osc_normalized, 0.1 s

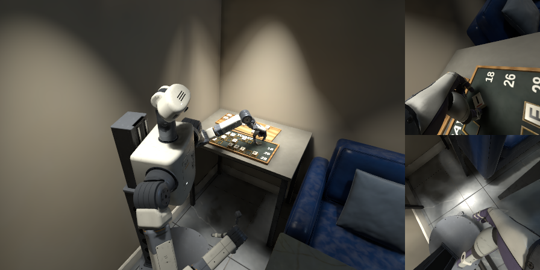R 285 -30 622, -74 26 -62, 68 25 -70, 96, tips 15 -12 123, 21 106 124, 4 106 125, -13 107 122, -28 104 102. L 426 620 810, 3 1 -100, -87 -49 -3, 27, tips 15 -18 124, 15 -76 125, 7 -43 72, -10 -40 63, -21 -40 57. Base. Camera 371 -681 1672, -21 81 -54, 97 24 -2

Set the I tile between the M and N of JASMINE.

[0.000, 0.000, 0.000, 0.000, 0.000, 0.000, -1.00, 0.000, 0.000, 0.000, 0.000, 0.000, 0.000, 0.000, 0.000, 0.000, 0.000, 0.000, 0.000, 0.000, 0.000, 0.000, 0.000, 0.000, 0.000, -0.002, 0.005, -0.005, 0.43, 0.000, 0.000, 0.000, 0.000, 0.000, 0.000, 0.000, 0.000, 0.000, 0.000, 0.000, 0.007, 0.000, 0.000, 0.000, 0.000, 0.000, 0.000]
